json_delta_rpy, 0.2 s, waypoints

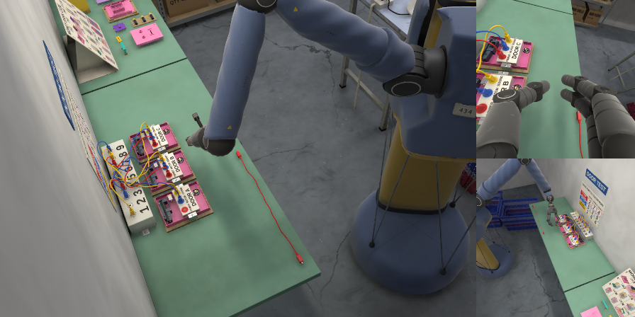R 143 -899 150, -67 -29 -68, -52 84 15, 20, tips 0 -22 177, 15 20 178, -15 21 178. Base. Camera 1211 -521 1375, -61 -15 -78, -14 99 -8

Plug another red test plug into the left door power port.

{"arm": {"position": {"x": -1.3, "y": 30.6, "z": -12.4}, "rotation": {"roll": 1.7, "pitch": 8.9, "yaw": 6.1}, "thumb": {"thumb_x": 0.0, "thumb_y": 0.6, "thumb_z": -0.1}, "index": {"index_x": 0.0, "index_y": 0.0, "index_z": -0.1}, "middle": {"middle_x": 0.0, "middle_y": 0.4, "middle_z": -0.1}}}
